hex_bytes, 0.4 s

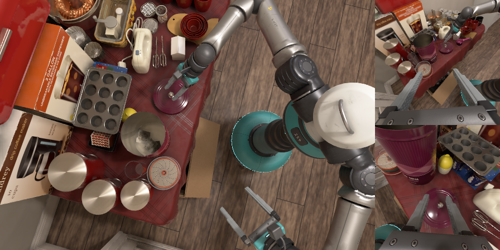R -65 961 271, -52 79 -33, -54 -1 84, 43. L 137 732 -110, -49 66 58, 80 7 60, 80. Camera 1100, 0 99 15, 100 0 0

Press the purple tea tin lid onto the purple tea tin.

6B08508B97B4857897751800800800800800800000
